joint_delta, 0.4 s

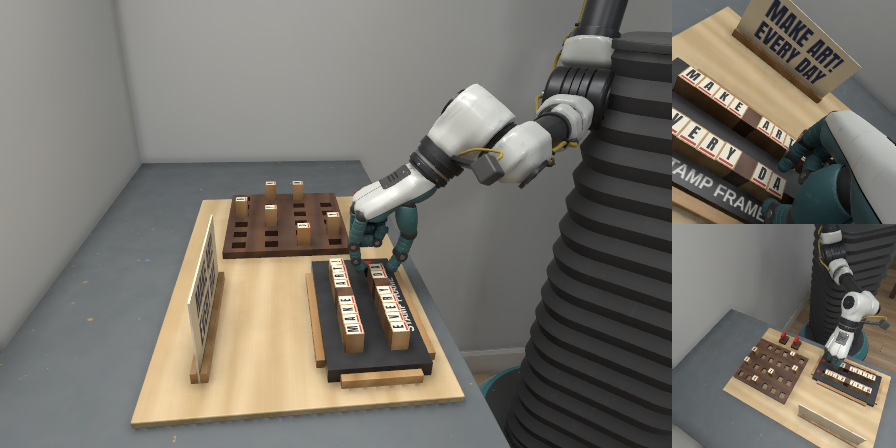R joints 13 -1 78 -32 -65 52, 505 -296 59, 2 -3 -100, 70 -71 4, 16, tips 15 25 124, 15 69 126, 6 43 72, -10 41 63, -21 39 57. Torso joints 448. Base. Camera 968 -14 387, -71 -54 -45, -62 79 3

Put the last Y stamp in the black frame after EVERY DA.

R475544580560450464501t501500500i500500500m500501502r500500503l500500502 B500500500
